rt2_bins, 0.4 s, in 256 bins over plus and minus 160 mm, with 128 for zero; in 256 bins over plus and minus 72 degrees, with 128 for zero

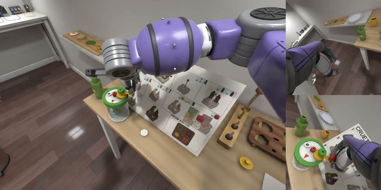R 469 -48 1069, -3 -9 -100, 97 -25 -1, 9, tips 9 33 123, 23 63 126, 5 49 121, -10 43 56. L 392 332 1154, 0 0 -100, -100 -8 0, 28, tips 15 -25 124, 24 -68 125, 6 -68 125, -10 -41 66. Base. Head -12 46. Camera 105 -17 1417, 68 -14 -72, -21 -98 0

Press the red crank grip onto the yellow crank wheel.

0 128 128 128 128 128 128 174 132 126 129 129 131 127 130 136 130 128 126 134 128 128 128 128 128 128 179 128 128 128 128 128 128 128 128 128 128 128 128 128 128 128 128 128
